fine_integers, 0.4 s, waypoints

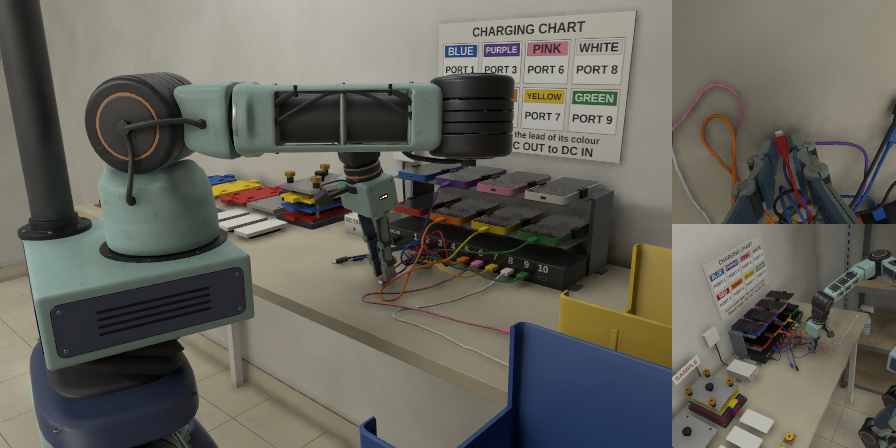R 450 148 33, 22 1 -97, -4 100 1, 18. Base. Camera -117 -689 417, 47 84 -28, 87 -50 -3
44994,14793,3264,-549,29159,145,1800,0,0,0

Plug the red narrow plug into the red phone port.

45045,14733,3313,-548,29162,141,0,-6,0,1
